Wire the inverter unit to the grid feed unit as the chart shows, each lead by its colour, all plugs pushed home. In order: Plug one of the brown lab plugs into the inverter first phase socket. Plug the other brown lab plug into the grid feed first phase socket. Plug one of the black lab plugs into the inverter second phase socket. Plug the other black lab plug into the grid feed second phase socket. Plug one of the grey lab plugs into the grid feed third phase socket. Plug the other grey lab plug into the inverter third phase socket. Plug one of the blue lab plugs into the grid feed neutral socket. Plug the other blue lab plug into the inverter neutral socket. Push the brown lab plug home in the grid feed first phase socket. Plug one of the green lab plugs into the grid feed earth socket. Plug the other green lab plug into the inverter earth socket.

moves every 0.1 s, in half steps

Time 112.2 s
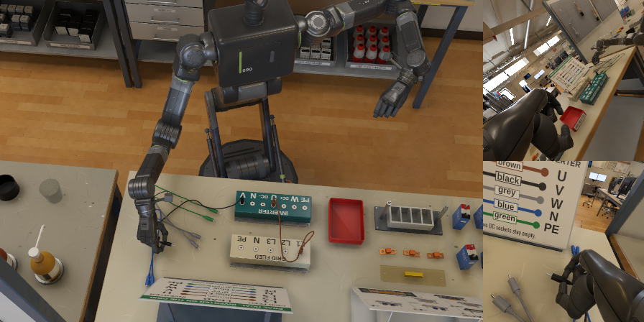C558 R437920431541591489474500403001t517535605i519558607m507545562r490543556l478542551e434902533 L621865526472590468558543569011t517471606i517435608m506457574r490460566l479461560e644828632

R500486498t501507497
hold
hold
hold
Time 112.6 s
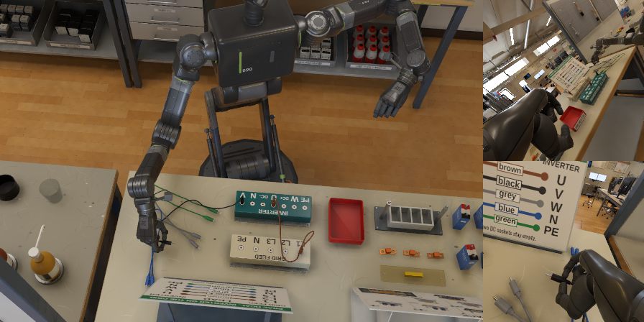C558 R438918431541591489474500403001t517535606i520558607m507545562r490543556l478542551e434901532 L621865526472590468558543569011t517471606i517435608m506457574r490460566l479461560e644828632

R508492499496494503500
R516482499491490508500
R530466498484482513500
R540456496479478516500
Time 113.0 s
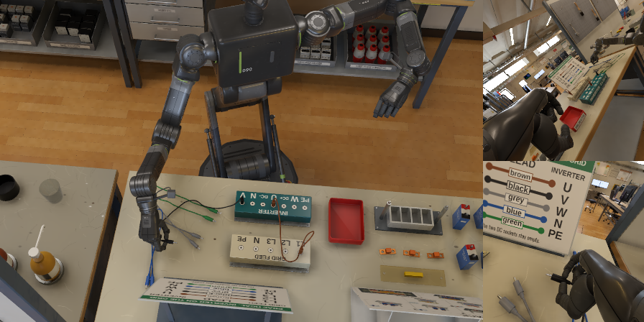C558 R440916430538592487480494402001t517535606i520558607m507545562r490543556l478542551e434901533 L621865526472590468558543569011t517471606i517435608m506457574r490460566l479461560e644828632

R548448495475472517500
R548448497475472519500
R548448497475472519500
R548450497475472519500
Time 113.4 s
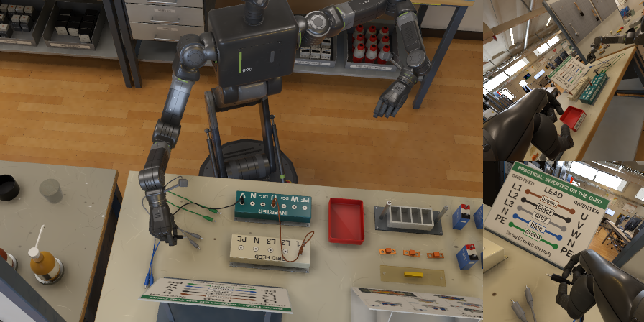C558 R449906430529593478500477403001t517535606i520557607m507545562r490543555l478542551e434902533 L621865526472590468558543569011t517471606i517435608m506457574r490460566l479461560e644828632

R548450495475472517500
R550450495475472517500
R552452496475472517500
R552454496475472519500e502496491
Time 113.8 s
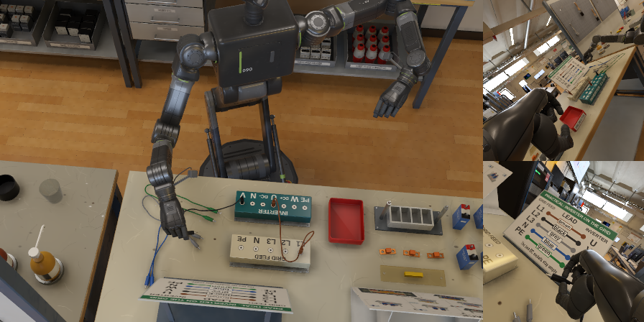C558 R459896429524591467521462410001t517535606i520557607m507545562r490543555l478542551e433901532 L621865526472590468558543569011t517471606i517435608m506457574r490460566l479461560e644828632

R552454496475472519500
R552454494475472517500
R552456494475472517500
R552458494475472517500
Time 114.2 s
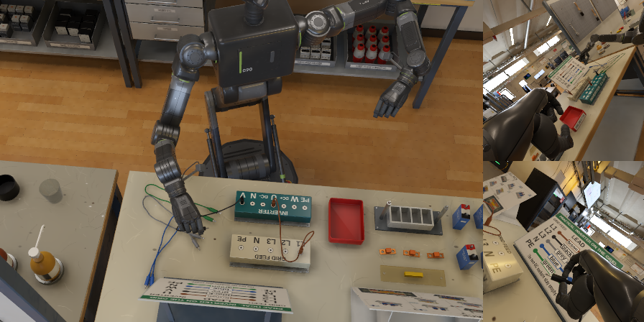C558 R469888427520587456542452423001t517535606i520557607m507545562r490543555l478542551e433899530 L621865526472590468558543569011t517471606i517435608m506457574r490460566l479461560e644828632

R556460495473472519500
R560464495473470519500
R562468494473470519500
R562470494475472519500
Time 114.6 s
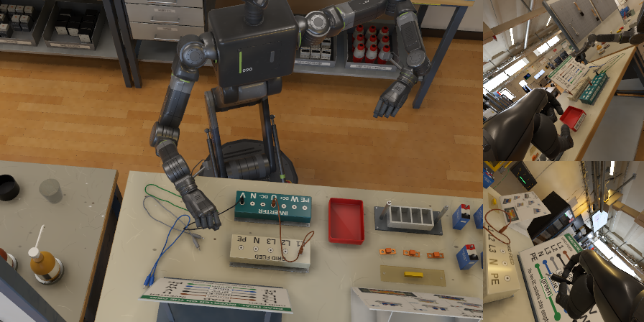C558 R480881426518581444561446442001t517535606i520557607m507545562r490543555l478542551e433896526 L621865526472590468558543569011t517471606i517435608m506457574r490460566l479461560e644828632

R560472495475472517500
R560476495475472517500t502508497i500493497
R562484492475472517500e514490479
R566490494475472519500e519490480
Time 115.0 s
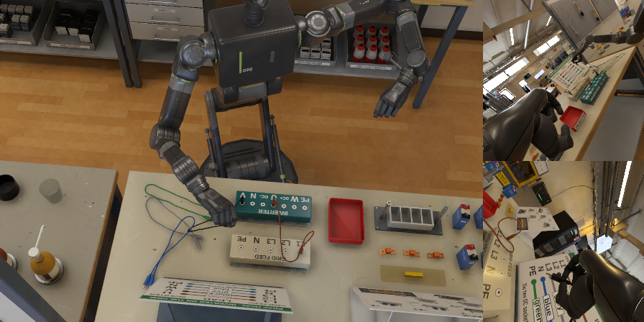C558 R492876425520573435576447464001t518535606i518558608m507545562r490543555l478542551e434894522 L621865526472590468558543569011t517471606i517435608m506457574r490460566l479461560e644829632

R568494493475472519500e518490478
R566496494473472519500e516486479
R564504492475472517500
R564506492475472517500
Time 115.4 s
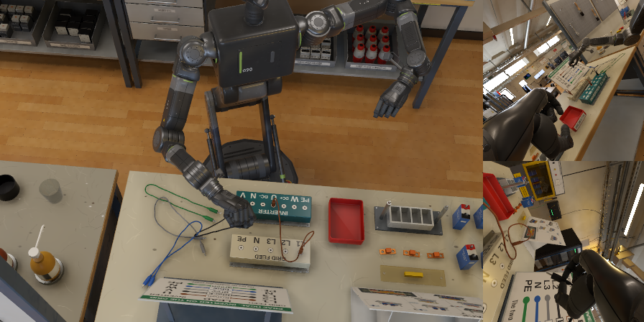C558 R506875424524564427587453488001t518536606i518558608m507545562r490543555l478542551e438891518 L621865526472590468558543569011t517471606i517435608m506457574r490460566l479461560e644828632

R564514492475472517500
R564516494475472519500
R562520494473472519500 L498498500
R562520492473472519500
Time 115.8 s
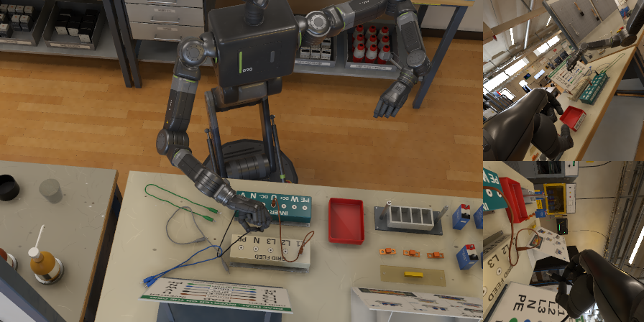C558 R519878422531555422592464511001t518536606i518558608m507545562r490543555l478542551e442889514 L621865525472590468558543569011t517471606i517435608m506457574r490460566l479461560e644828632

R560526493475472517500
R560528493475472519500
R558530493475472519500
R556530493475472519500
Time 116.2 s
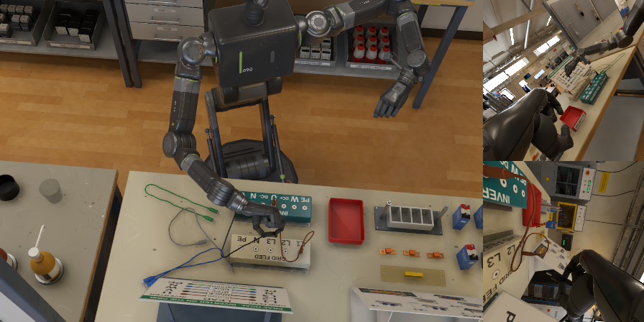C558 R531883421539545420592479533001t518536606i518558608m507545562r490543555l478542551e449887510 L622865525472590468558543569011t517471606i517435608m506457574r490460566l479461560e644828632

R554532494475472517500
R548536495479476516500
R532544496484484511500
R518548497491490506500
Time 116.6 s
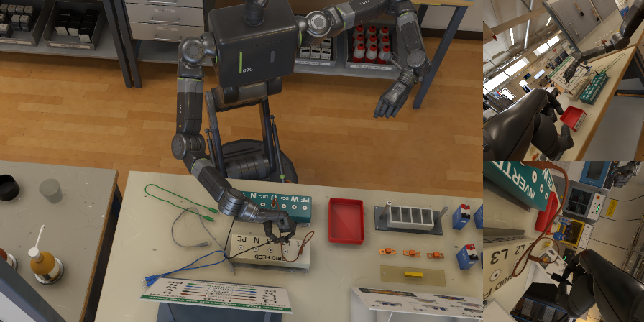C558 R541890420548538421587494549001t518536606i518558608m507545562r490543555l478542551e457885508 L622865525472590468558543569011t517471606i517435608m506457574r490460566l479461560e644828632

R504544499496496503500
R498530500
R496516503
hold
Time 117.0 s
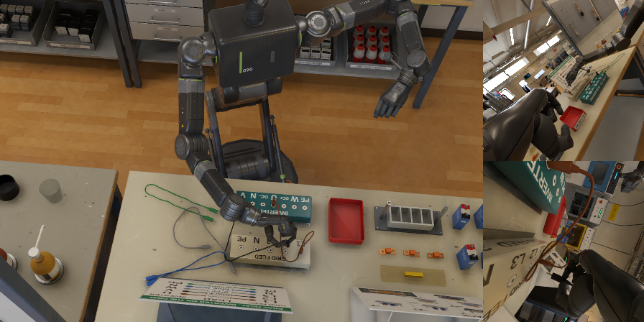C558 R541897420549538421586496551001t518536606i518558608m507545562r490543555l478542551e459886509 L621865525472590468558543569011t517471606i517435608m506457574r490460566l479461560e644828632

hold
R498498500
hold
hold
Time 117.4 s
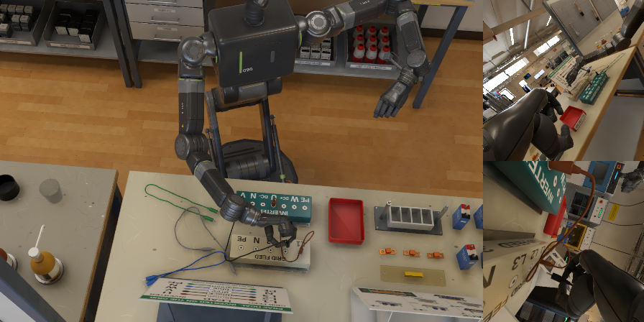C558 R542897420549538421586496551001t518536606i518558608m507545562r490543555l478542551e459886509 L621865525472590468558543569011t517471606i517435608m506457574r490460566l479461560e644828632

hold
hold
hold
Rt500507496i502492496
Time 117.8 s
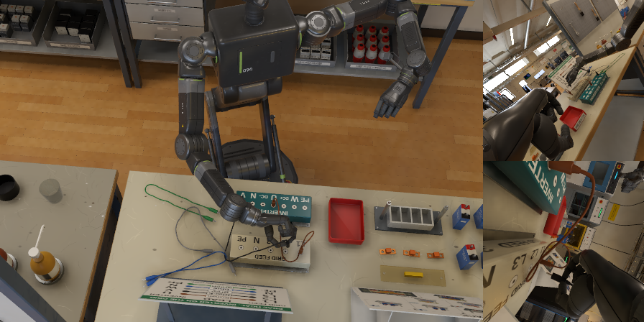C558 R542897420549538421586496551001t518536606i518558608m507545562r490543555l478542551e459886509 L621865525472590468558543569011t517471606i517435608m506457574r490460566l479461560e644828632

hold
hold
hold
hold
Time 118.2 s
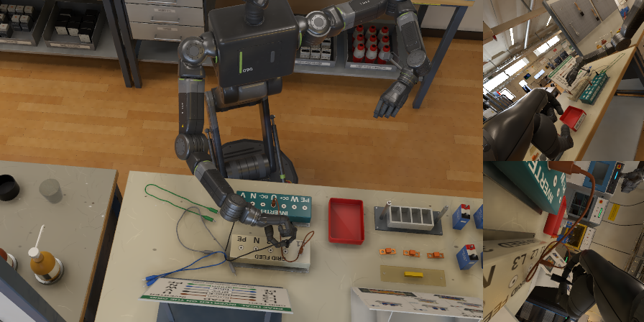C558 R542897420549538421586496551001t517535606i519558608m507545562r490543555l478542551e459886509 L621865525472590468558543569011t517471606i517435608m506457574r490460566l479461560e644828632

hold
hold
hold
hold
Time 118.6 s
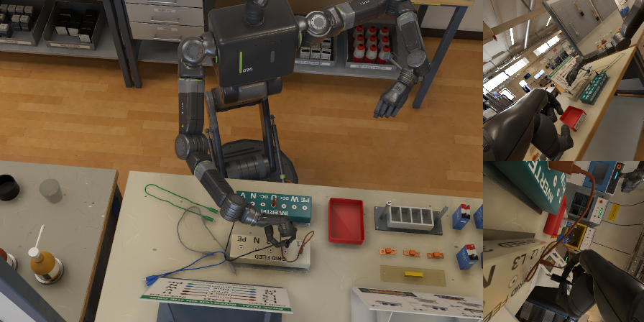C558 R542897420549538421586496551001t517535606i519558608m507545562r490543555l478542551e459886509 L621865525472590468558543569011t517471606i517435608m506457574r490460566l479461560e644828632

hold
hold
R498510500499500506500
R498524502501500514500
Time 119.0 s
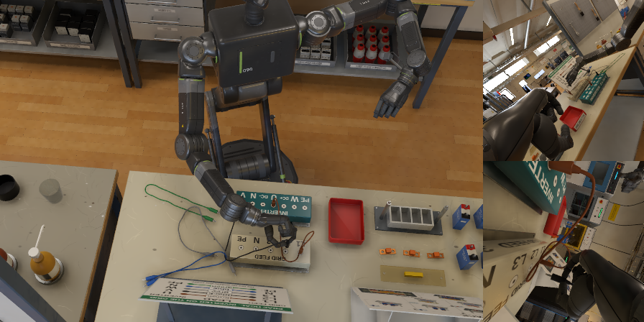C558 R541898420548538421586496551001t517535606i519558608m507545562r490543555l478542551e459886509 L621865525472590468558543569011t517471606i517435608m506457574r490460566l479461560e644828632

R498534502499500518500
R498536502501500516500
R498530500500500510500
R498520500
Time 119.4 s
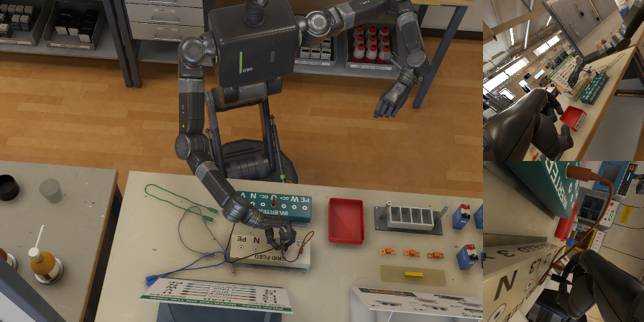C558 R541905420544543421586505551001t517535606i519558608m507545562r490543555l478542551e459886508 L622865525472590468558543569011t517471606i517435608m506457574r490460566l479461560e644828632

R498512500
R498506502
hold
R496504501t502509496i501491495
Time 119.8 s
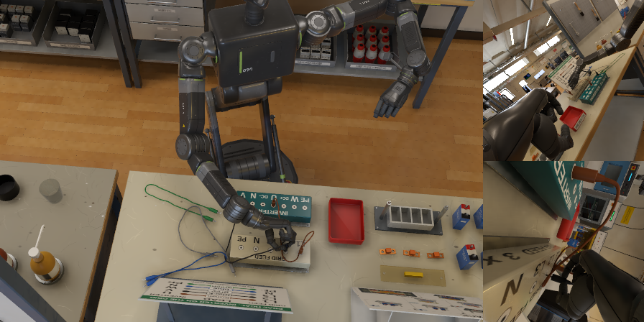C558 R542906420544543421586506551001t517535606i519558608m507545562r490543555l478542551e460886509 L621865526472590468558543569011t517471606i517435608m506457574r490460566l479461560e644828632

Rt502511495i501489494
Rt503513493i502488492
Rt503514492i502486491
R498500500t504517491i504484490
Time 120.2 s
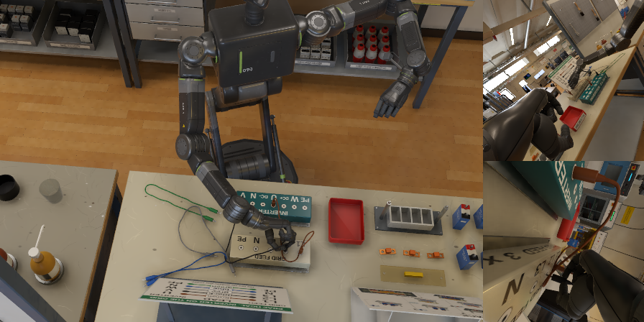C558 R541906420544543421586506551001t516536605i518557608m507545562r490543555l478542551e460886509 L621865526472590468558543569011t517471606i517435608m506457574r490460566l479461560e644828632

R498496500
R498492500
R498488500t503515492i503486491
R498488500500500500500t502510495i502490494
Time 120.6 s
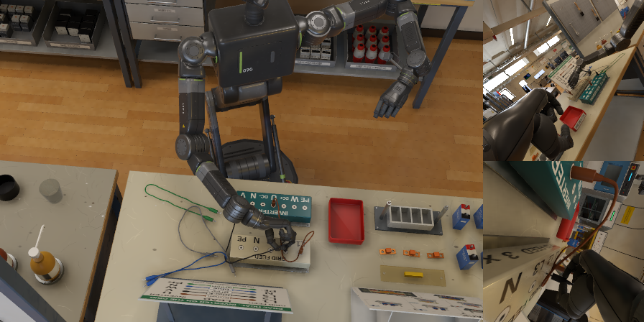C558 R542905420544543421586506551000t517536606i518557608m507545562r490543555l478542551e460886508 L621865525472590468558543569011t517471606i517435608m506457574r490460566l479461560e644828632

Rt501507497i501493496
hold
hold
hold
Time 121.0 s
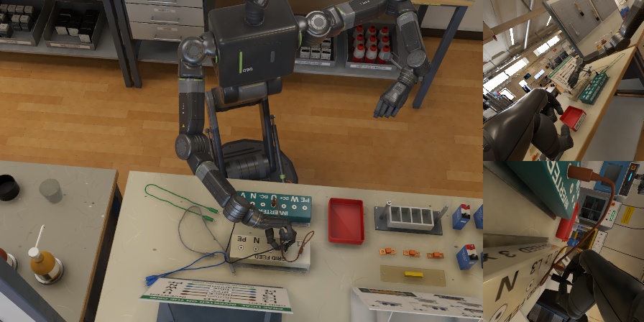C558 R542905420544543421586506551001t517536606i518557608m507545562r490543555l478542551e459886508 L621865525472590468558543569011t517471606i517435608m506457574r490460566l479461560e644828632

hold
R496496503
hold
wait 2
R498502500501500496500
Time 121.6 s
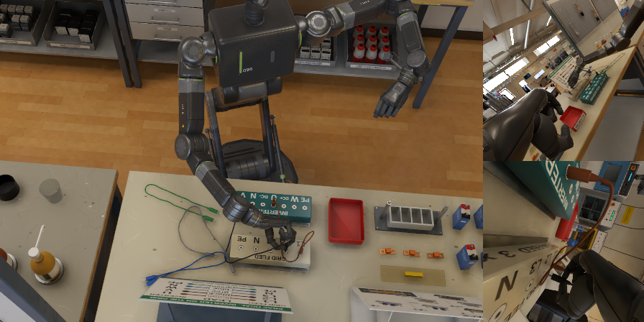C558 R541904420544543421586506551001t517536606i518557608m507545562r490543555l478542551e459886508 L621865525472590468558543569011t517471606i517435608m506457574r490460566l479461560e644828632

R498504498502500489500
R498508498502500489500
R498508500503500493500
R498508500502500498500
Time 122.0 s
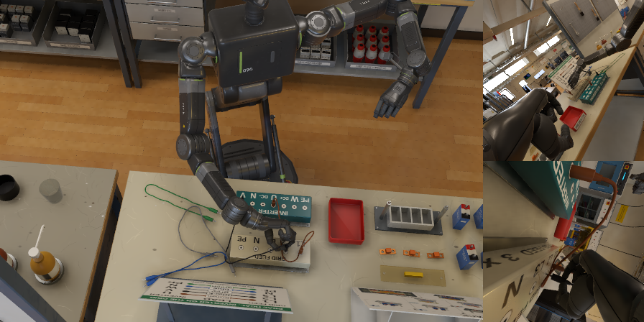C558 R541906420546542422586501551001t517536606i518557608m507545562r490543555l478542551e460887509 L621865525472590468558543569011t517471606i517435608m506457574r490460566l479461560e644828632

R496506501
hold
hold
R498500500
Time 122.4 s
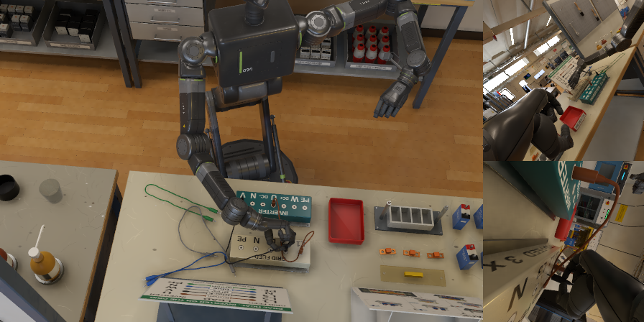C558 R541906420546542422586500551001t517536606i518558608m507545562r490543555l478542551e460887509 L621865526472590468558543569011t517471606i517435608m506457574r490460566l479461560e644828632

hold
hold
R498506500
R498510500t502509495i502491494
R496516499t502511494i502489493
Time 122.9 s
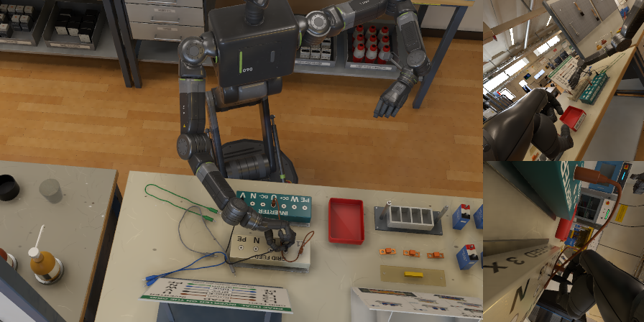C558 R541907420546542422586500551001t517536606i518558607m507545562r490543555l478542551e461887510 L621865526472590468558543569011t517471606i517435608m506457574r490460566l479461560e644828632

R496520499t503512493i503488492
R494524499t503514493i503486492
R494526499t503515492i503485491
R494528499t503516491i503484490
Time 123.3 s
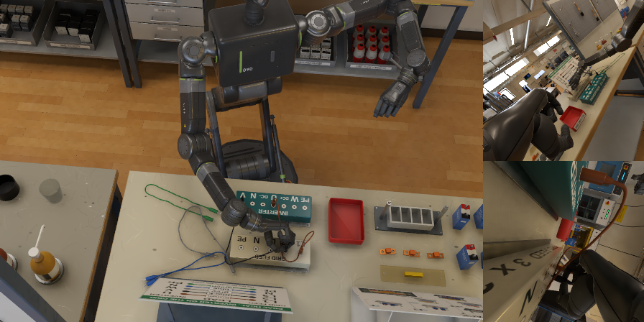C558 R541909420547541422586500551000t516536605i519558608m507545562r490543555l478542551e461888510 L621865526472590468558543569011t517471606i517435608m506457574r490460566l479461560e644828632

R496528499
hold
R494520499
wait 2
R494514499
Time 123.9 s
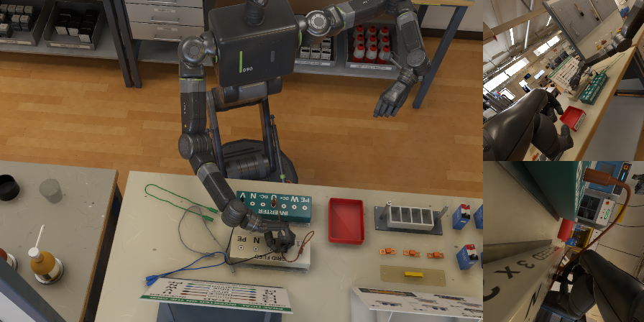C558 R541910420547541422586499551000t516536605i519558608m507545562r490543555l478542551e462888510 L621865526472590468558543569011t517471606i517435608m506457574r490460566l479461560e644828632

R496508501
R496502501
R498498500
R498496502
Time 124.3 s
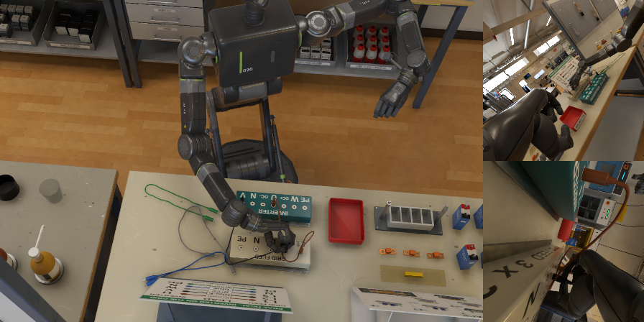C558 R541910420546542422586500551000t517536605i520558608m507545562r490543555l478542551e461888510 L621865525472590468558543569011t517471606i517435608m506457574r490460566l479461560e644828632

hold
hold
Rt503512494i502487492
Rt501504498i500495497
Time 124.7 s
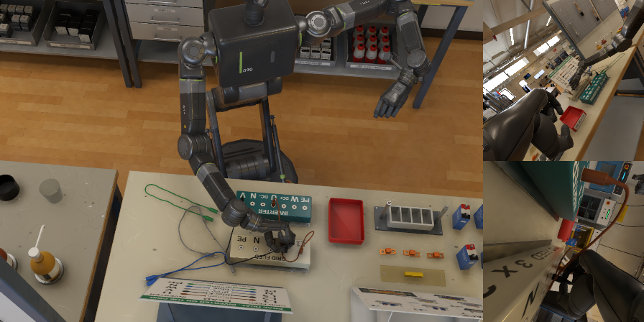C558 R541909420546542422586500551000t517536605i518558608m507545562r490543555l478542551e461888510 L621865525472590468558543569011t517471606i517435608m506457574r490460566l479461560e644828632

Rt500499500i500501500
R498498500t500499500i501502500
Rt500498500i500502500
Rt500498500i500502500
Rt500494500i500506500m500499502r500499502l500499501
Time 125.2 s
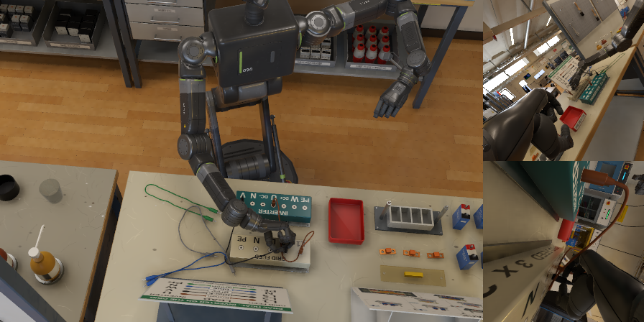C558 R541910420546542422586500551004t516534606i519560608m507545562r490543555l478542551e461888510 L621865525472590468558543569011t517471606i517435608m506457574r490460566l479461560e644828632

Rt500489501i499511500m500499505l501498504
Rt499485501i498515499m500499506r500499505l500499503
Rt498484506i497517505m500500506r500499504l501498505
Rt498484511i498515510m499500506r500499507l500499503
